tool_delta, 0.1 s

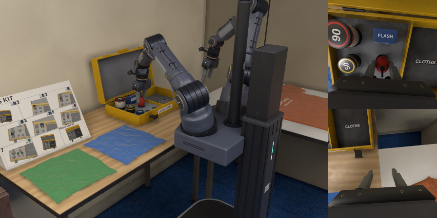R 255 596 1937, -18 97 14, 63 0 78, 55. L -129 702 1833, -7 100 5, 63 0 78, 37. Base. Camera 778, 0 38 92, 100 0 0

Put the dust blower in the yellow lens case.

R500500500 L499501504500500500498
